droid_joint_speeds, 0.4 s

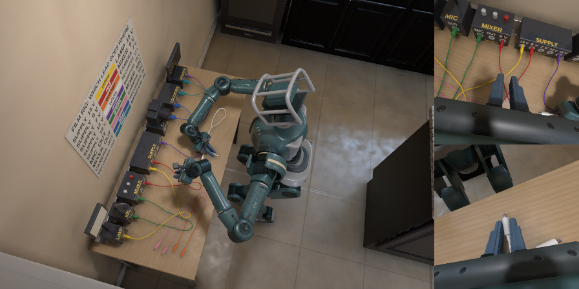R joints 84 -1 -100 69 -48 88 -104, 330 91 796, -70 13 -71, 19 98 0, 12. L joints 140 81 -120 128 -99 75 48, 441 329 984, 61 -1 -79, 0 -100 1, 12. Torso joints 266. Base. Camera 138 848 2429, 10 -44 -89, -97 -25 2

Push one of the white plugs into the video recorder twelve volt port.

[0.19, 0.16, 0.15, 0.22, 0.11, 0.00, 0.26, 1.00, 0.00, 0.00, 0.00, 0.00, 0.00, 0.00, 0.00, 0.89, 0.001, 0.000, 0.000, 0.000]
